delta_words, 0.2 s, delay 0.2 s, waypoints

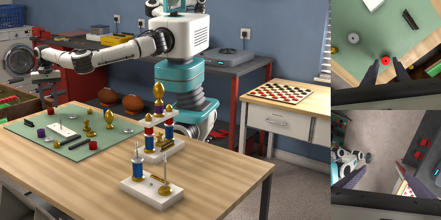R 204 413 2270, 0 100 0, 44 0 90, 128. L -560 594 1650, 0 100 0, -95 0 -30, 46. Base. Camera 1506, 0 35 94, 100 1 0

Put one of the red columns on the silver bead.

R right 0 L down 25 tipaway 0 B500500499
